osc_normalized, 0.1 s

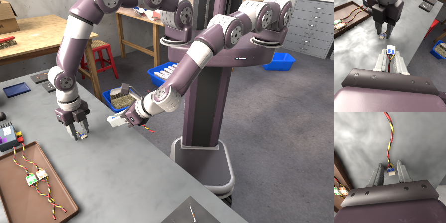R 393 -534 13, 0 0 -100, -82 57 0, 38. L 397 -389 80, -21 -79 -57, -96 27 -1, 22. Camera 967 -195 542, -81 -3 -59, -4 100 1

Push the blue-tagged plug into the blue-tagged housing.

[0.000, 0.000, 0.000, 0.000, 0.000, 0.000, 1.00, 0.000, 0.000, 0.000, 0.000, 0.000, 0.000, 0.99]
